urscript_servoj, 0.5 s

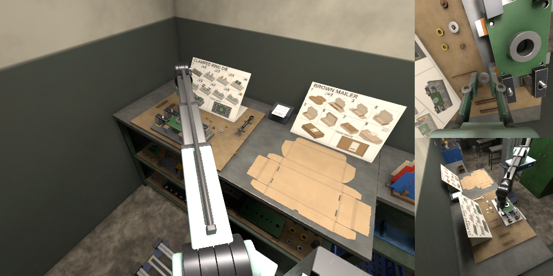R joints 46 95 194 192 0 -95 -30, 639 -605 129, 0 -1 -100, 27 96 -1, 23. Torso joints 658. Base. Camera 1 102 792, 41 -59 -70, -83 -56 0
servoj([0.7973, 1.6516, 0.194, 0.192, -0.0055, -1.6499, -0.5272])
rq_move(194)
set_torso([0.658])
set_base([0.000, 0.000, 0.0000])

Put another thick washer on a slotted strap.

servoj([0.7056, 1.6598, 0.202, 0.200, -0.0023, -1.6585, -0.4353])
rq_move(219)
